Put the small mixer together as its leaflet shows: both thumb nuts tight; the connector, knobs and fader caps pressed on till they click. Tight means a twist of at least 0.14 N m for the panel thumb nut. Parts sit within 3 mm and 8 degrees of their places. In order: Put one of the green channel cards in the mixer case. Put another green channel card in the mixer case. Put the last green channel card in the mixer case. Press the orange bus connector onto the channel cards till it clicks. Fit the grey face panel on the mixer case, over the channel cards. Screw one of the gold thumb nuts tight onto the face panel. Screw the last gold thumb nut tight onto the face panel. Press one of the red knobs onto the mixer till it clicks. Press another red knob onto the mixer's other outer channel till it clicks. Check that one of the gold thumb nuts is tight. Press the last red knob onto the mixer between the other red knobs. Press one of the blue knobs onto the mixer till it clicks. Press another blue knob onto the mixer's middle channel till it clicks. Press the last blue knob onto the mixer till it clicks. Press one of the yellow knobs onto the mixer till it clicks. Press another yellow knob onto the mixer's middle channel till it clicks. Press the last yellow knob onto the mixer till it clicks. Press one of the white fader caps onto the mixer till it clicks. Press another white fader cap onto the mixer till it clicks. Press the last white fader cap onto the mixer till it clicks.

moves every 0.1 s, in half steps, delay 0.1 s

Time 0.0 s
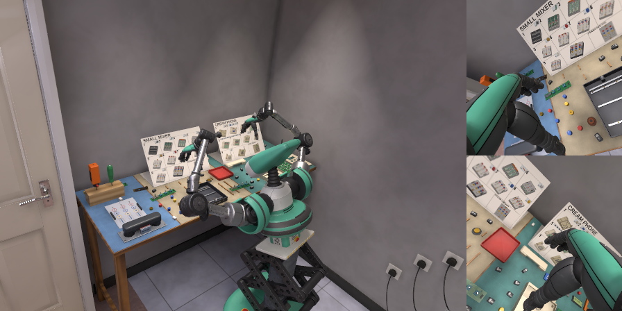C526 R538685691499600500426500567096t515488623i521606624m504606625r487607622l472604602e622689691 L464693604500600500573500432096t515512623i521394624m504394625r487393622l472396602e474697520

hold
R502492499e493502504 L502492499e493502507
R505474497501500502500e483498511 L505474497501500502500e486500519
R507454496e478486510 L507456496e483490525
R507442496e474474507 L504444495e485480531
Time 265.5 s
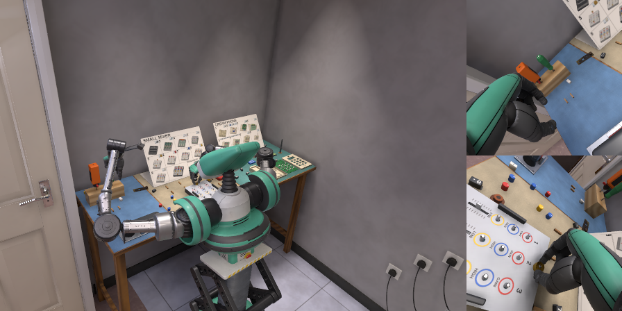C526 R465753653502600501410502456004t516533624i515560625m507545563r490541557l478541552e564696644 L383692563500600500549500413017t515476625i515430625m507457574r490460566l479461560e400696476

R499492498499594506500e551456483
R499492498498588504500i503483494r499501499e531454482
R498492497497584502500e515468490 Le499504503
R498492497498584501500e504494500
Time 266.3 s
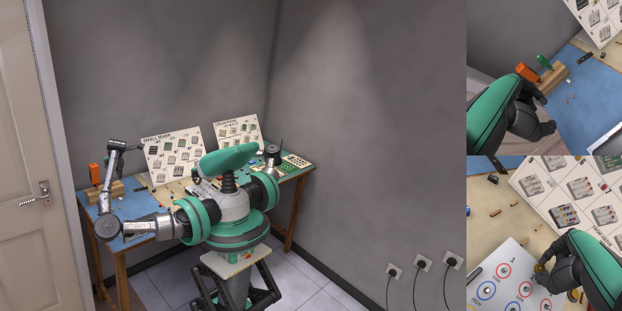C526 R465753654500600500426500567005t513532624i516559626m507545563r490542556l478542551e570690642 L383692563500600500549500413017t515476625i515430625m507457574r490460566l479461560e399698477

R501494497502534499500t505517495r500501500
hold
hold
R499494498499500498500t507517495
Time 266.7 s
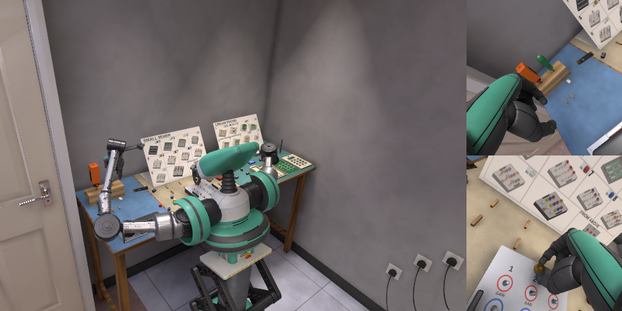C526 R465753654500600501441499581005t512532624i516559626m507545563r490543556l478542551e565689642 L383692563500600500549500413017t515476625i515430625m507457574r490460566l479461560e399697477

hold
hold
hold
R501498497500516500500
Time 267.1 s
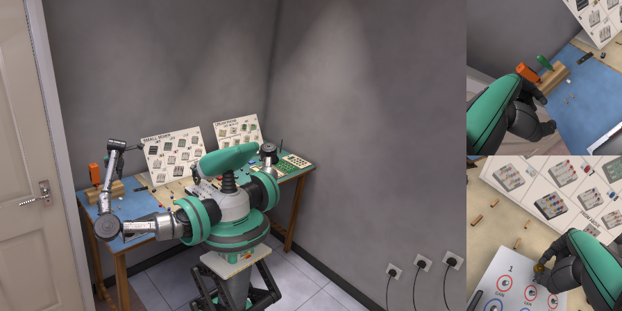C526 R465753654500600500441500581005t513532624i516559626m507545563r490543556l478542551e564689642 L383692563500600500549500413017t515476625i515430625m507457574r490460566l479461560e399698477

R501498497500532500500
R501500497500546500500
R501502497499550498500e455488501
R503504498497550499500t507517494i502484494
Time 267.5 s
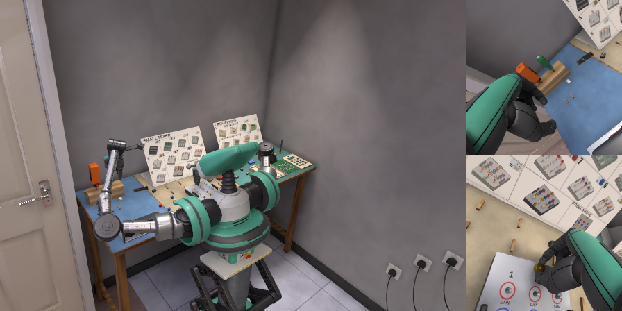C526 R465753654500600501461499592005t513532624i516559626m507545563r490543556l478542551e560688643 L383692563500600500549500413017t515476625i515430625m507457574r490460566l479461560e399697477

R503506498497542499500
R503506498499526498500
hold
hold
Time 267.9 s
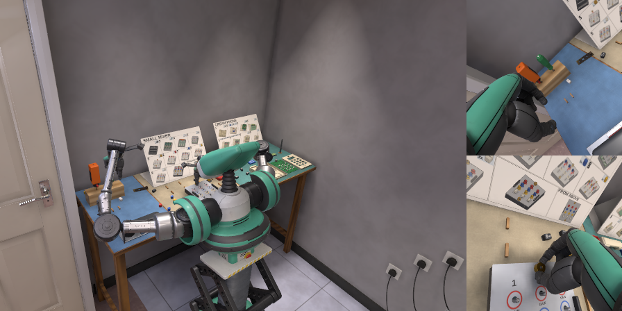C526 R465753654500600500483500599005t513533624i515560626m507545563r490543556l478542551e553687643 L383692563500600500549500413017t515476625i515430625m507457574r490460566l479461560e400697476

hold
R502504499500516500500
R501504497499534498500e467492497
R501504497497548499500t509516494
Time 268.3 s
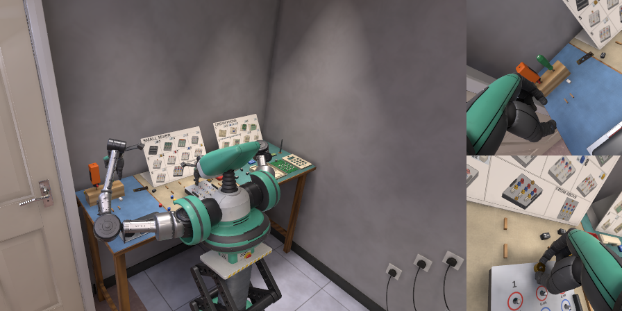C526 R465753654500600501490499599005t513533624i515560626m507545563r490543556l478542551e552687643 L384692563500600500549500413017t515476625i515430625m507457574r490460566l479461560e400697476

R501504497497552499500
R499504498499550498500
R496504498499542498500
R496504498499526498500
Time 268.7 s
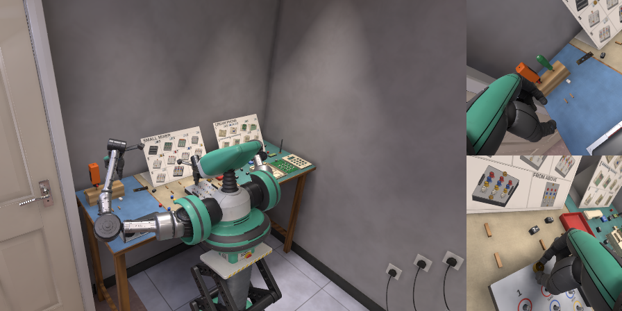C526 R466753653500600501523499597004t512533623i516559625m507545563r490543556l478542551e544687642 L384692563500600500549500413017t515476625i515430625m507457574r490460566l479461560e400696476

hold
hold
R497504499498510501500t512516495
R496504498497518499500
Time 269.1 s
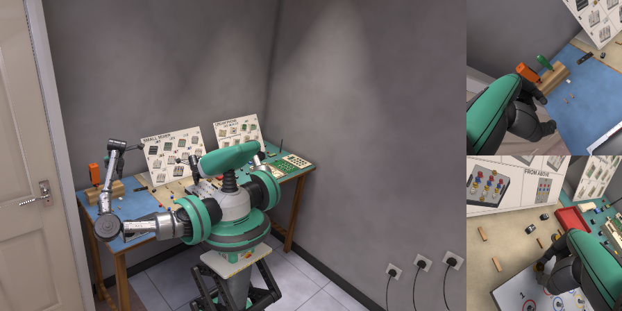C526 R466753653500600501530499595004t512533623i516559625m507545563r490543556l478542551e541687642 L384692563500600500549500413017t515476625i515430625m507457574r490460566l479461560e400696476

R496502498497524499500
R496502498499522498500e478498495
R498502497500514500500
R499502498
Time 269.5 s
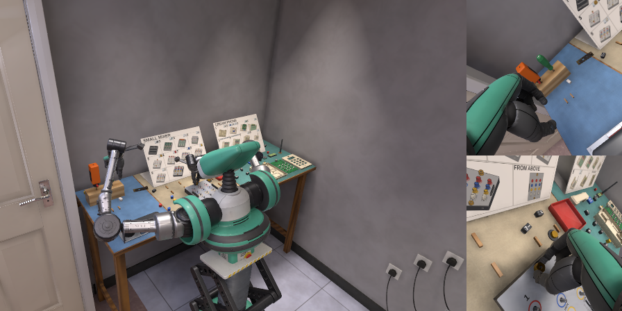C526 R465753653500600501544499590005t517533624i516560625m507545563r490543556l478542551e537687641 L383692563500600500549500413017t515476625i515430625m507457574r490460566l479461560e400697476

hold
hold
hold
Rt506521492i503480492
R499502498497502499500t506522492i504479492
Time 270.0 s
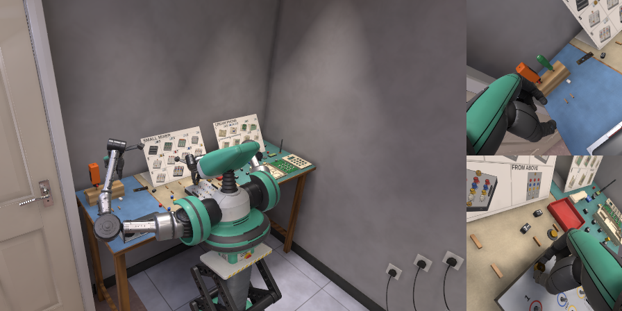C526 R465753653500600501545499590005t517533624i516560625m507545563r490543556l478542551e537687641 L384692563500600500549500413017t515476625i515430625m507457574r490460566l479461560e399697476

R499502498497512499500
R499502498500522500500
R499504498500532500500i502478491
R499504498497538499500e470498491
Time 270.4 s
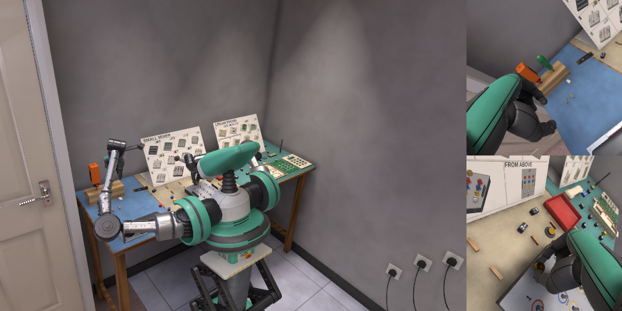C526 R466753653500600501553499585004t516533624i518560626m507545563r490543556l478542551e535688641 L384692563500600500549500413017t515476625i515430625m507457574r490460566l479461560e399697476

R499504498497540499500e467484486
R501504497497540499500e466482484
R502504496497536499500e472488487
R502504496497530499500
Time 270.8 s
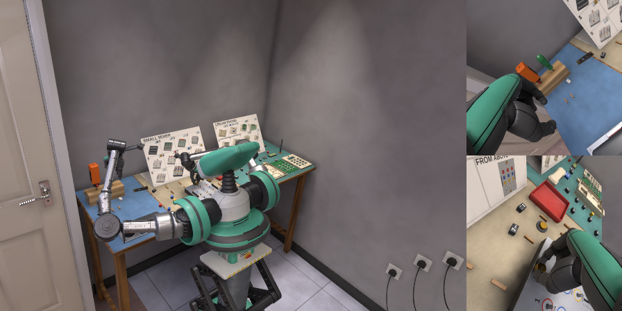C526 R465752654500600501574499568003t519535624i517560626m507545563r490543556l478542551e529685638 L383692563500600500549500413017t515476625i515430625m507457574r490460566l479461560e399697476

R503504493499518498500
hold
hold
R505504492497502499500t503515495i502484494
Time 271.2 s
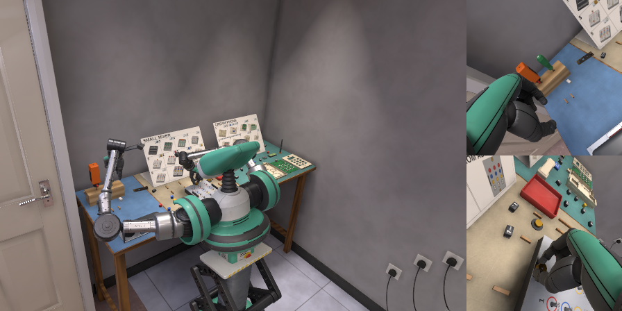C526 R465752654500600501580499560002t519535624i517559625m507545563r490543556l478542551e526685637 L383692563500600500549499413017t515476625i515430625m507457574r490460566l479461560e400697476

Rt500505498i500494498
Rt499500500i500501500
Rt500499500
Rt500499500i499502500
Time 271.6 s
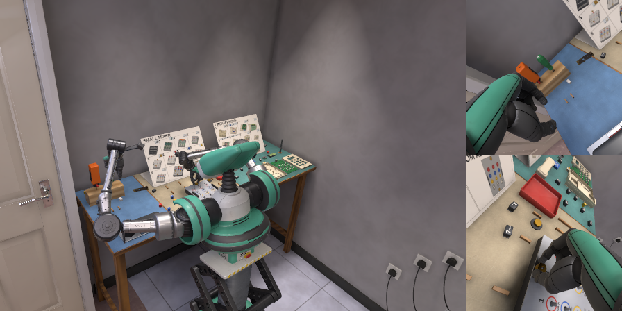C526 R465752654500600501581499559005t519533624i518561626m507545563r490543556l478542551e527685637 L383692563500600500549500413017t515476625i515430625m507457574r490460566l479461560e400697476

R504504495t500498500i499502500
Rt499494500i498506500m500499502r500499501l500499501
Rt498494500i498507500m500499505r500500503l501498503
Rt497496500i498507499m500498507r500498506l501498505
Ri498506500m500498505r500499503
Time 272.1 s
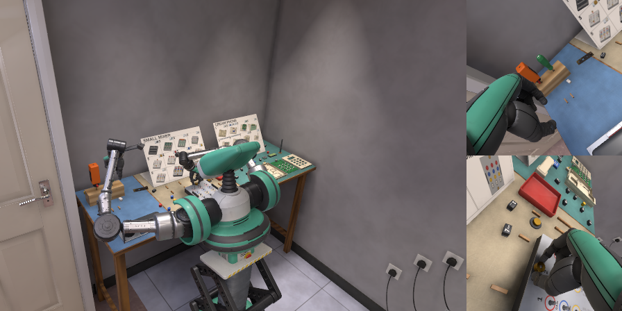C526 R465752653501600500581499559012t518528624i516565625m507544565r490542558l478540552e527685637 L383692563500600500549500413017t515476625i515430625m507457574r490460566l479461560e400697476

Rm500498504r500497504
Ri499504501m500500502r500498503l500500502
R503500501m500500502r500499503
R500490500r500500502l500500502e498482494
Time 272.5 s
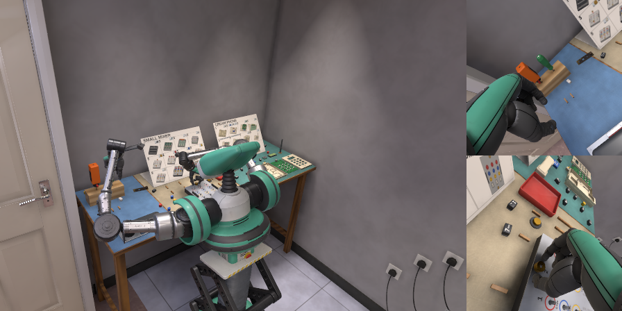C526 R465752653501600500581499559014t516526624i515568625m507542571r490539563l479539557e527685637 L383692563500600500549500413017t515476625i515430625m507457574r490460566l479461560e400697476

R501476497500498500500m499501502e502470492
R496454479501486502500t499500500i500499500r500501501l501500502e508456487
R494442454501468502500i500497500r500501501e516452487
R489454414500440500500i501496500m500501501e520452487
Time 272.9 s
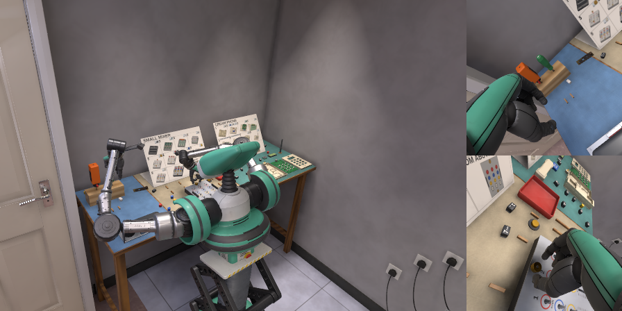C526 R465748652500600500579500562016t516526624i514572625m506543573r490540565l479539559e527680636 L383692563500600500549500413017t515476625i515430625m507457574r490460566l479461560e400697476

R485476381500418500500
R483492363500406500500
R481496360500402500500
R482498362500402500500e497480488
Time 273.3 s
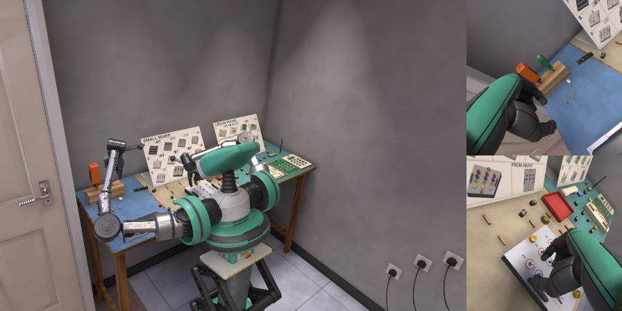C526 R462742631500600500539499592015t515526624i515568625m506543574r490540566l479539560e530672633 L383692563500600500549500413017t515476625i515430625m507457574r490460566l479461560e400697476

R482504366501406502500e491482487
R486522390498424501500e483506496
R491540420498444501500e479524504
R494544458498470501500
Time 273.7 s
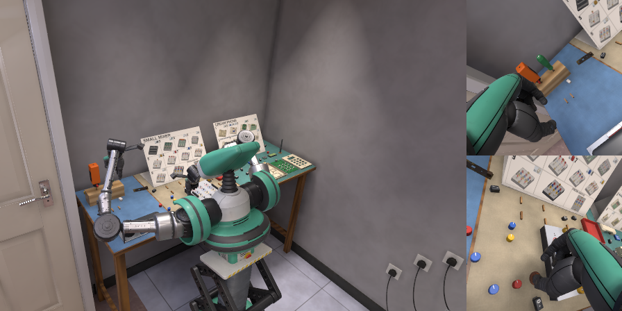C526 R459744605501600501477499597015t515526624i515568625m506544574r490540566l479539560e528670631 L384692563500600500549500413017t515476625i515430625m507457574r490460566l479461560e400697476

R497536485
R499520498
hold
hold
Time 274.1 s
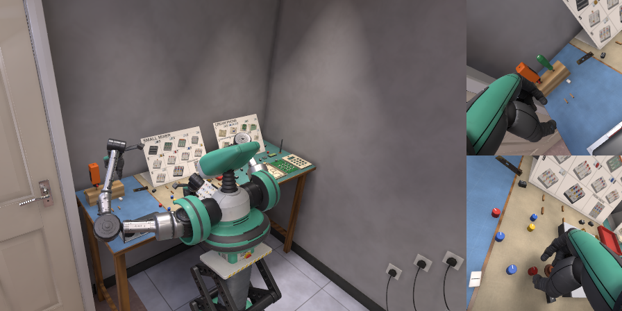C526 R458751600500600501464500593015t515526624i515568625m506544574r490540566l479539560e525674632 L383692563500600500549500413017t515476625i515430625m507457574r490460566l479461560e400697476

hold
R501504502
R504508502
R507518503498502501500
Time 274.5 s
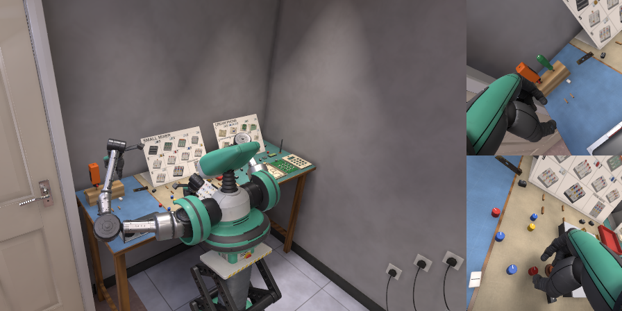C526 R458752600500600501464500593015t515526624i515568625m506544574r490540566l479539560e525674632 L383692563500600500549500413017t515476625i515430625m507457574r490460566l479461560e400697476

R507526503498504501500
R506532501
R503530501
R502522499
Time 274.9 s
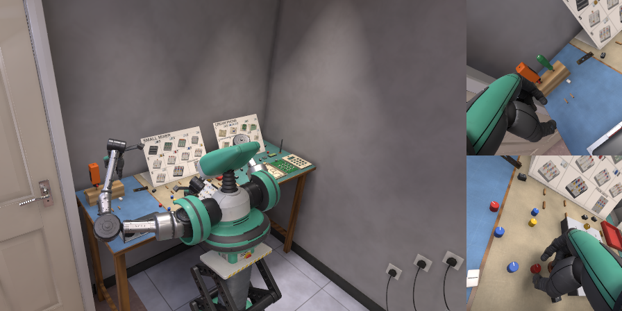C526 R459757600500600500466500594015t515526624i515568625m506544574r490540566l479539560e524676633 L383692563500600500549500413017t515476625i515430625m507457574r490460566l479461560e400697476

R500514500
hold
hold
hold
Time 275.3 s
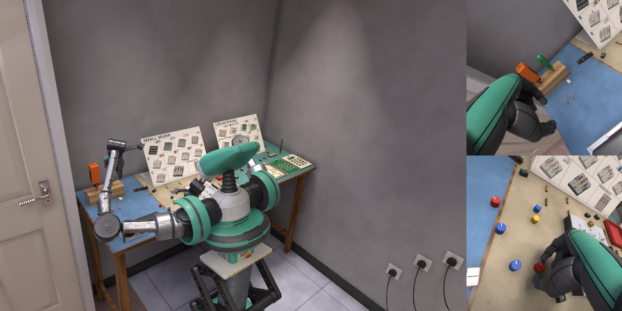C526 R459760600500600500466500594015t515526624i515568625m506544574r490540566l479539560e523678633 L383692563500600500549500413017t515476625i515430625m507457574r490460566l479461560e400697476

Rt500504500i500495500
hold
Ri500495500
Rt500503500i500494500
Rt500503500i500495500
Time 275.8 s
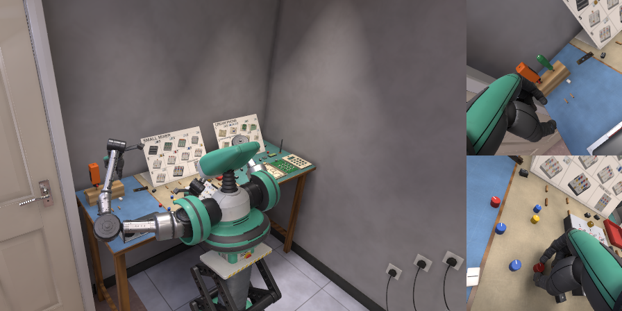C526 R459760600500600500466500594008t515530624i516563626m506544574r490540566l479539560e523678633 L383692563500600500549500413017t515476625i515430625m507457574r490460566l479461560e400697476

Rt500503500i501494500
Rt500501500i500496499
Rt500506498i501493497m500500498r500500498l500500498
Rt501508498i502492497m500500497r500500497
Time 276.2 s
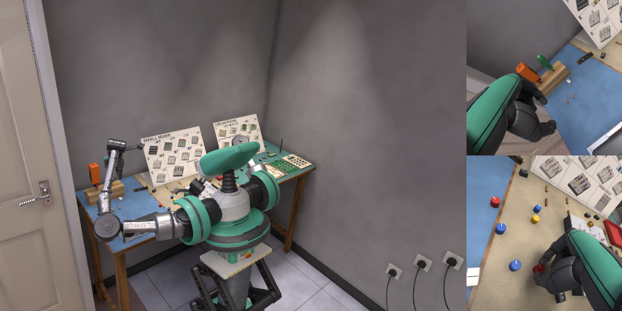C526 R459760600500600500466500594006t515530625i516559626m506544574r490540566l479539560e523678633 L383692563500600500549500413017t515476625i515430625m507457574r490460566l479461560e400697476

Ri501493497m500500497r500500497l501500497
R500494500t501510498i501492498m500500497r500500497
R500482500m500500497r500500497l501501497
R503460505500502500500m500500497r500500497e518478498
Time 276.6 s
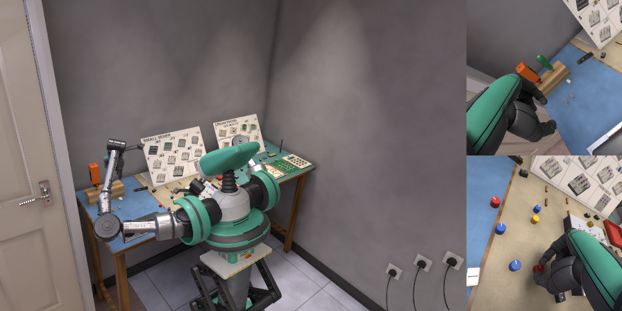C526 R459759600500600500466500594005t515531624i516558625m506544570r490540562l479539556e523678633 L383692563500600500549500413017t515476625i515430625m507457574r490460566l479461560e400697476

R507434515500504500500e536466500
R517428544500510500500m500500497r500501497l500500498e558470508
R533442584500518500500e582486520
R546468615500524500500e595502525
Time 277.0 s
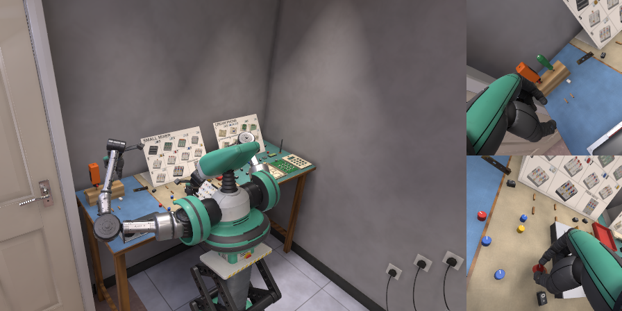C526 R461747606500600500470500595005t515532624i516558626m506544567r490541559l479540553e530673633 L383692563500600500549500413017t515476625i515430625m507457574r490460566l479461560e400697476

R553486630502528499500m500500497r500501498l500501498e597514525
R552498631502528499500e589520519
R552500631502528499500e582522513
R548500622502528499500m500501499r499501499l500501499e570520509
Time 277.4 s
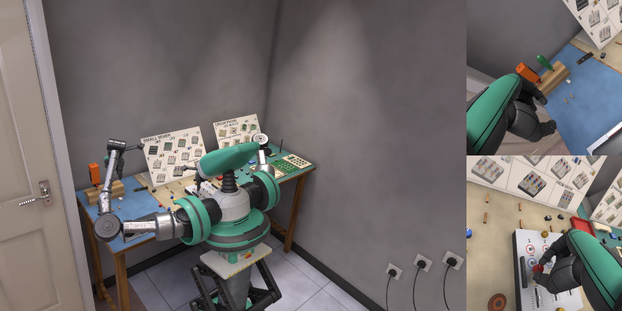C526 R472744631500600499488501599005t515532624i516558626m506544564r490542557l479541551e550675638 L383692563500600500549500413017t515476625i515430625m507457574r490460566l479461560e400697476

R542500606502524499500e553516504
R533500581502518499500
R521500555502512499500
R510498530
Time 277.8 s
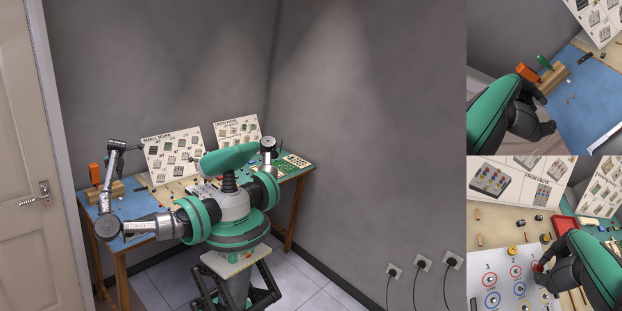C526 R480744651500600499503501600005t515532624i516558626m506545563r490542556l478542551e561678640 L384692563500600500549500413017t515476625i515430625m507457574r490460566l479461560e400697476

R505500511500504500500
R501500502
hold
hold
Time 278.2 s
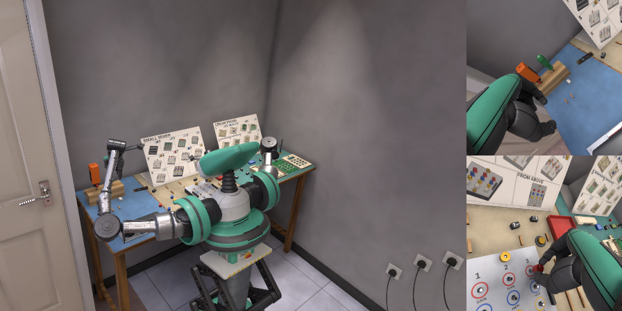C526 R481744653500600499506501600005t515532624i516558626m506545563r490542556l478542551e563679640 L383692563500600500549500413017t515476625i515430625m507457574r490460566l479461560e400697476

R502500503491494504500
R505502508480490506500
R505508508482492505500
R502514503
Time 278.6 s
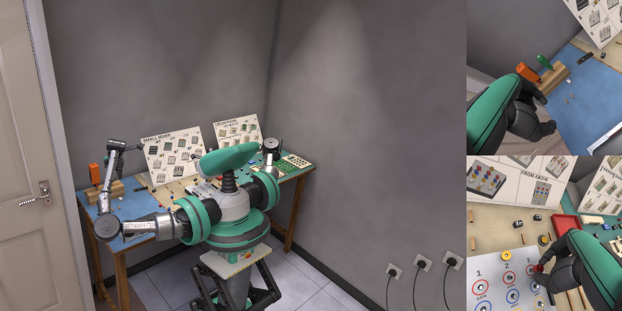C526 R481745654498600491502510600005t515532624i516558626m506545563r490542556l478542551e566681640 L383692563500600500549500413017t515476625i515430625m507457574r490460566l479461560e400697476

R499516498498498501500
R499514498
R500510500
R503508501
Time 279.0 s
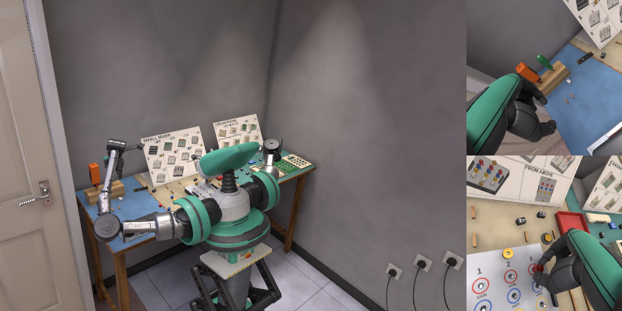C526 R481748654498599489501511599005t515532624i516558626m506545563r490542556l478542551e567683640 L383692563500600500549500413017t515476625i515430625m507457574r490460566l479461560e400697476

R504506502
R504504502
R501504502
R500504500
